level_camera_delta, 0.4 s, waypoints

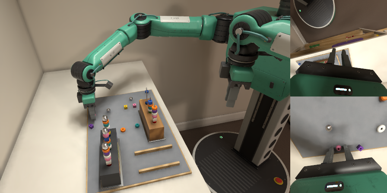R -248 559 678, 0 100 0, 24 0 -97, 34. L 238 347 469, -1 100 0, -22 0 -98, 20. Camera 587, -2 57 82, 100 3 0

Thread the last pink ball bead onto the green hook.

R500505501500500500481 L500500500500500500500
